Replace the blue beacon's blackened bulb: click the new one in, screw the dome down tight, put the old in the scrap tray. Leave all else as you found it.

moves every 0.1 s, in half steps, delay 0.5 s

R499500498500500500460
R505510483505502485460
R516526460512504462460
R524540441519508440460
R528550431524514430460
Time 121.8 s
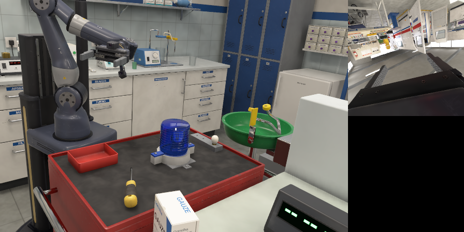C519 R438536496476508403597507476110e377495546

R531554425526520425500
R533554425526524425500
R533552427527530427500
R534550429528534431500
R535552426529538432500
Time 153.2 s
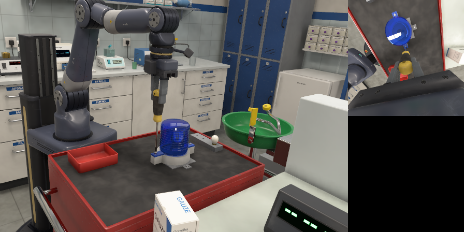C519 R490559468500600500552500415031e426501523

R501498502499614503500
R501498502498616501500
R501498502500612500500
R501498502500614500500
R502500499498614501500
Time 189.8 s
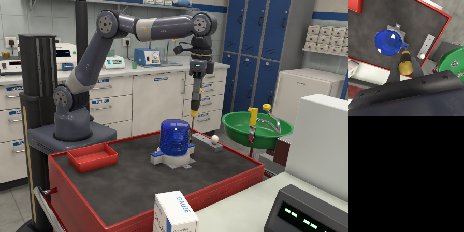C519 R521560492500600500521500598031e444509526

R497504503500408500500
R497504503502388499500
R495504504502386499500
R495504504500384500500
R493504505500382500500
R492504503500384500500
R492504501500384500500
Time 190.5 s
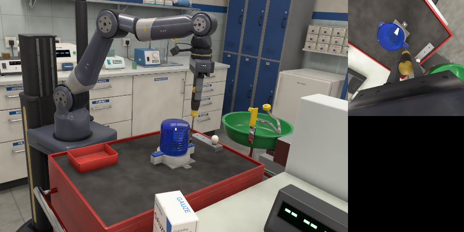C519 R521560493501600500476500597031e444509527

R493504498500384500500
R493504498500384500500
R492504496500382500500
R492504496500382500500
R494504496498386501500
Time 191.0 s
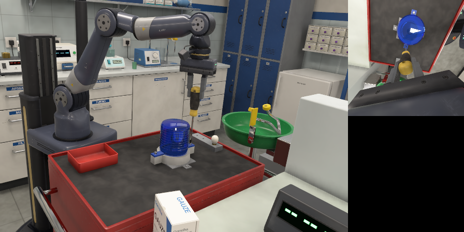C519 R520560494501600500403501525031e442508527

R496504495498384501500
R495504493500384500500
R497504492500386500500
R497504492499384498500
R500504494499384498500
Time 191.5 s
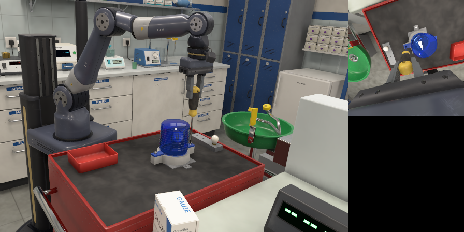C519 R519560494501600501433501426031e441507527

R500504494497384499500
R502504495497384499500
R502504495499384498500
R503502497499392498500
R501494497499430498500
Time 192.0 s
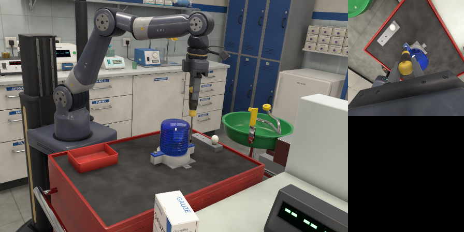C519 R518560492501600501533501406031e442507527

R499488498500484500500
R496488499500544500500
R494494502498590501500
R494496502498608501500
R495498504500612500500
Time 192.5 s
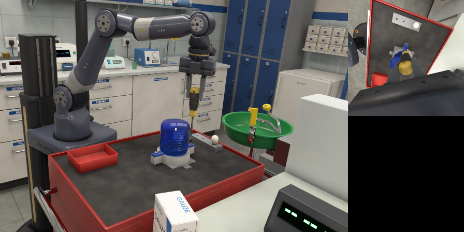C519 R519560491500600500598500478031e443508526

R493498505500614500500
R495498504500614500500
R498498505500614500500
R498498505501614502500
R499498504499612503500
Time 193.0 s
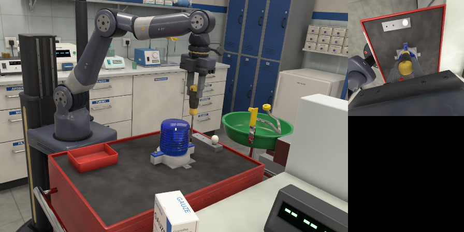C519 R519559492500600500566500425031e442508527

R499498504498616501500
R499498504500612500500
R501498504500616500500
R503498501500614500500
R503498501498614501500
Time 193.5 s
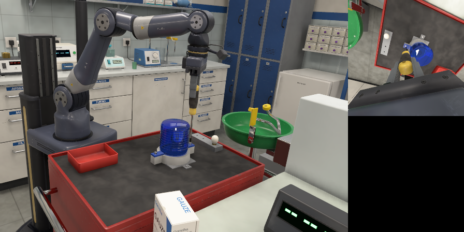C519 R518559493500600500465500406031e441507527

R502498499498612501500
R502498499500612500500
R501498497500612500500
R501498496500614500500
R501498496500614500500
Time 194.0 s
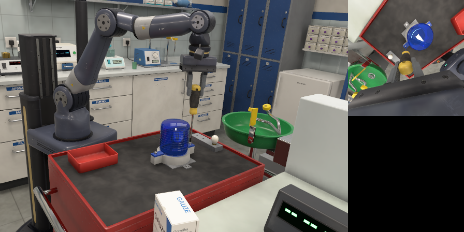C519 R519559494500600500403500476031e442508527

R501498496498616501500
R499498496499614503500
R499500496500604500500
R497506497500568500500
R496512499
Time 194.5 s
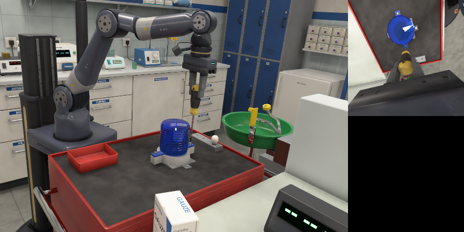C519 R521559493501600500441500581031e443509527

R496510499
R498504501500500500500
hold
hold
R498504501500450500500
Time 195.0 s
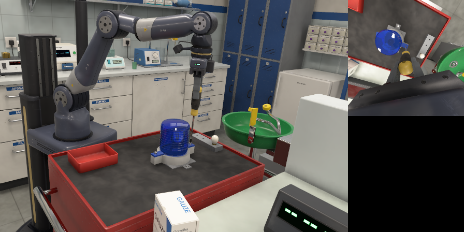C519 R521560492500600500521500598031e444509526

R497504503500400500500
R498504505500384500500
R495504504500382500500
R495504504502380499500
R492504503502380499500
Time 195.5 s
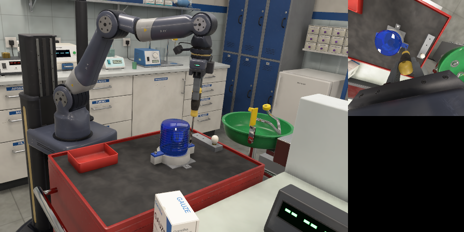C519 R521560492500600500517500599031e444509526

R492504503500382500500
R492504501500382500500
R493504498500382500500
R492504496500380500500
R492504496500380500500
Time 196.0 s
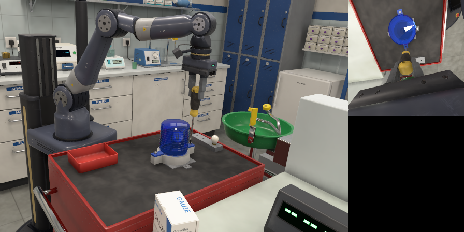C519 R520560493501600500427501569031e443508527

R494504496500382500500
R494504496498382501500
R494504496498382501500
R495504493500380500500
R497504492500380500500
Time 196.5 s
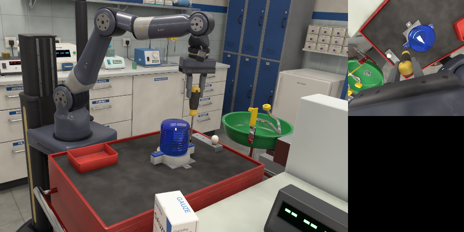C519 R519560494501600501410501456031e442507527

R498504494499382498500
R500504494499382498500
R500504494499382498500
R502504495499380498500
R503504497499380498500
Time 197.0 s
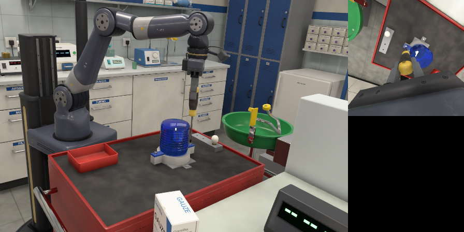C519 R518560493500600501498501400031e441507527

R503504497500380500500
R504502499499382498500
R504502499499382498500
R504502501499380498500
R503502501500390500500
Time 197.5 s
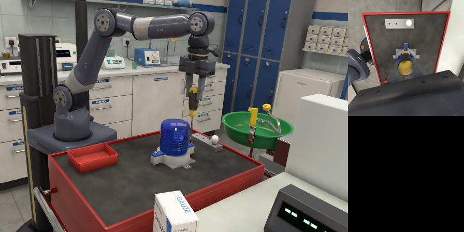C519 R519560492501600501588500453031e442508526

R501502502500430500500
R500502500500474500500
hold
hold
R497496499499498498508
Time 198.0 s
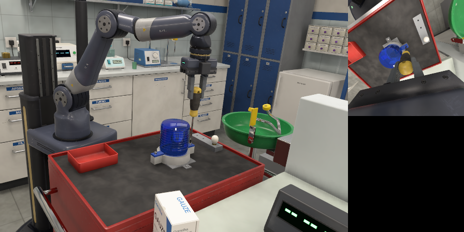C519 R520560491500600500582500557031e443509526

R494486502
R477472512
R457466524500502500500
R432476535500506500500
R416492538503514501500
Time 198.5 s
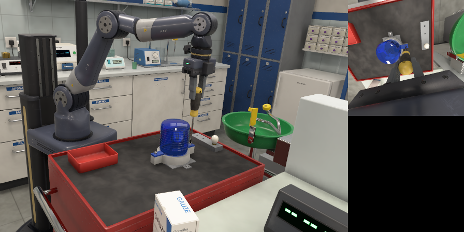C519 R520560492500600500569500573031e444509526

R424498519504540501500
R442498493505570502500
R458500477506590504500
R465500468505598507500
R466498465505602509500
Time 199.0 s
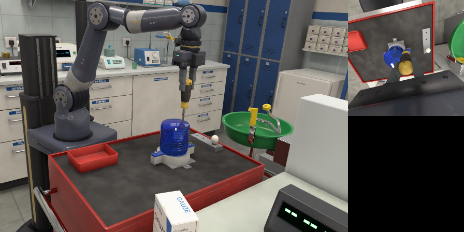C519 R510555497501600500571500571031e435503531

R465500466505604509500
R465500468505604509500
R466500470504602511500
R468500469505602513500
R469500466505602515500
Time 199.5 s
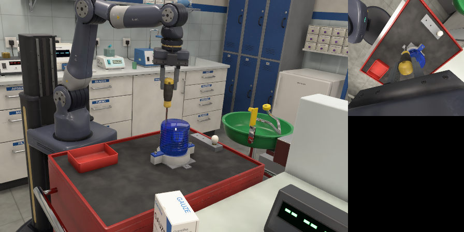C519 R496555494499600505600500504031e423498533

R470506458503602516500
R471512449504604518500
R474518437504604518500
R477524430502600518500
R478526425503600520500
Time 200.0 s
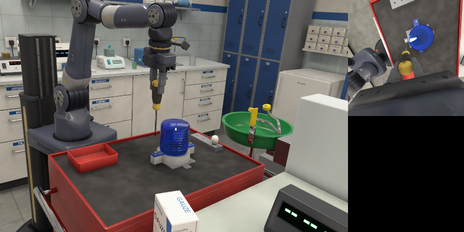C519 R487555485498599512558511419031e421498529

R478524427504600522500
R480526424502602525500
R481526428502596525500
R484524436501584521500
R486522450500568517500
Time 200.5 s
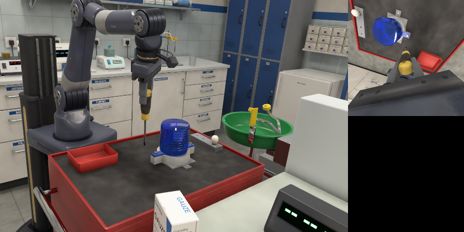C519 R480560469497598519464517408031e423501520

R490524472500542513500
R495528480500520506500
R499528462499506498500
R501530436501502491508
R504548420502500489500
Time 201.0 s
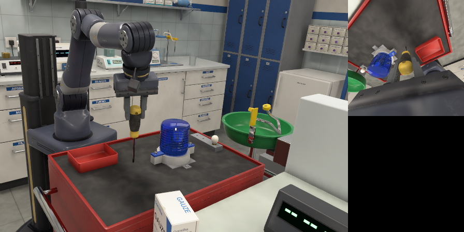C519 R476567451497597525407506464031e428510505

R505560418500498489500
R507568423500498489500
R508574433500500489500
R513582447500500489500
R514584457500502487500
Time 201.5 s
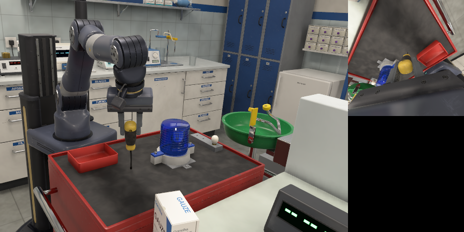C519 R475575437500596527401504485032e430517495

R514572474499500490500
R510556486500500494500
R508542493499500496500
R507532495499500496500
R504516499
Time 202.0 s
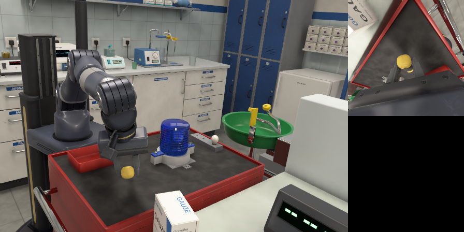C519 R477596419509595529402514484032e433538478

R500506500499500498512
R498500501
hold
hold
hold
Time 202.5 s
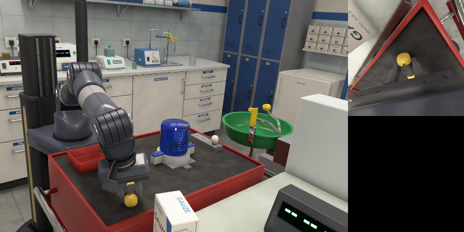C519 R480610415514595529403519484032e433547473

hold
R495468515
R493434528
R499406539
R506400540500500500540
R513400544497498499540
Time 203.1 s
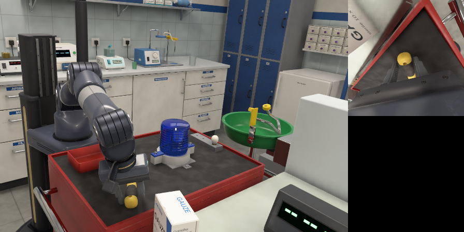C519 R480609415515595529403520484044e433547473

R517412549493496498540
R524432562488492496540
R527458569480488492540
R529478575473486490534
R531492580469484492500
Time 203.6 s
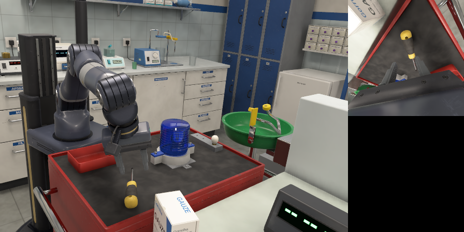C519 R481589423515595528403520484054e432534480

R535498585467482491500
R538498590465480491500
R539498597461478493500
R539498597459478493500
R537498593460480495500
